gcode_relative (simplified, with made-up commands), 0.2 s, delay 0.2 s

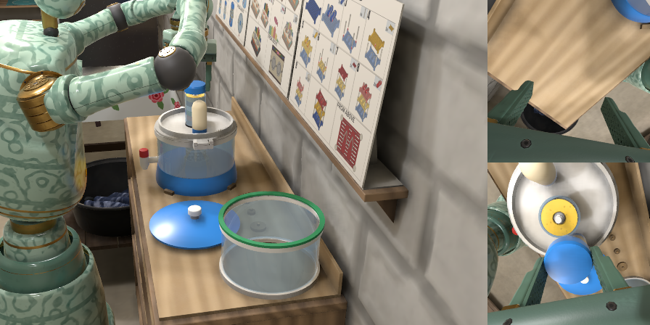R 462 -68 304, -1 1 -100, 98 -20 -1, 56. L 475 282 249, 0 0 -100, -87 -49 0, 90. Base. Camera 222 -1633 848, 21 87 -44, 97 -23 2

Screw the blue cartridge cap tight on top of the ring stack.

T1 G91 G1 X-0.4 Y0.6 Z0.4 A-0.1 B-0.3 C0.4 S46.3
